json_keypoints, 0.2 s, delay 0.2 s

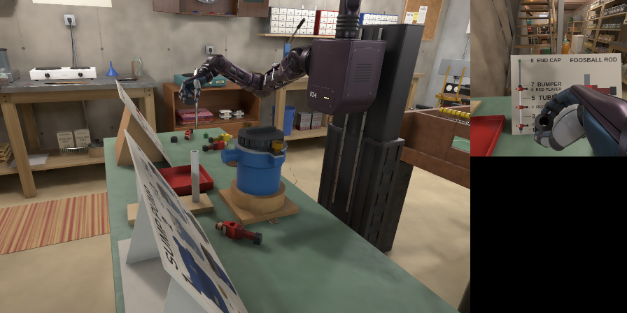R 443 -346 1016, 27 59 -76, 91 -42 0, 23, tips 13 19 105, 20 55 105, 5 55 105, -8 36 47, -18 35 43. Base. Camera 803 745 1245, -42 -83 -37, -89 45 3
{"arm": {"points": [410.4, -417.3, 1107.4, 422.9, -336.9, 1016.5, 462.4, -355.0, 1016.3], "thumb": [12.8, 19.2, 104.6], "index": [20.4, 55.2, 105.3], "middle": [4.8, 55.5, 105.3], "ring": [-8.4, 36.0, 47.2], "little": [-18.1, 34.8, 42.6]}, "base": [0.0, 0.0, 0.000]}

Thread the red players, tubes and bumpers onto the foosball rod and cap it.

{"arm": {"points": [414.1, -395.1, 1199.0, 417.5, -317.0, 1106.8, 445.7, -323.5, 1106.9], "thumb": [13.8, 34.1, 101.3], "index": [19.2, 47.5, 103.2], "middle": [4.7, 48.6, 103.0], "ring": [-8.8, 35.5, 46.8], "little": [-17.6, 34.1, 43.2]}}
